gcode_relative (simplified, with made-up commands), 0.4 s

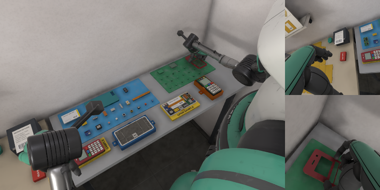R 408 -620 27, 12 -6 -99, -41 -91 0, 34, tips 15 12 113, 15 79 112, 7 44 67, -10 41 60, -21 40 55. L 415 273 340, 0 0 -100, -100 0 0, 96, tips 15 12 123, 21 -106 124, 4 -106 125, -12 -107 122, -28 -104 102. Base. Camera 116 328 812, 39 -53 -75, -83 -56 -3

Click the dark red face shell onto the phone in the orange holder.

T1 G91 G1 X-51.3 Y54.4 Z26.3 A0.0 B0.0 C0.0 S19.6
T1 M100 (thumb) 0.4 4.0 -1.3
T1 M100 (index) 0.5 -3.2 -1.3
T1 M100 (middle) 0.0 1.2 -3.8
T1 M100 (ring) 0.1 0.9 -2.3
T1 M100 (little) -0.6 1.2 -2.3
